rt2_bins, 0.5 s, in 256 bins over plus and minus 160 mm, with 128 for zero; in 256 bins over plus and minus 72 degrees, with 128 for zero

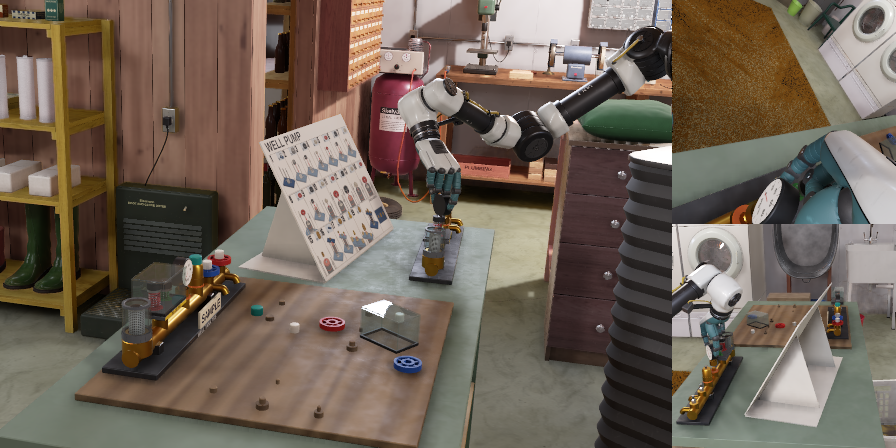R 470 -402 1006, 0 0 -100, 23 97 0, 27, tips 16 19 125, 16 76 126, 6 45 62, -10 43 56, -22 42 51. Base. Camera 1891 808 1482, -65 -71 -28, -75 66 4

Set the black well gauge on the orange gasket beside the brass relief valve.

0 127 126 119 128 129 130 224 128 128 128 128 128 128 128 128 128 128 128 128 128 128 128 128 128 128
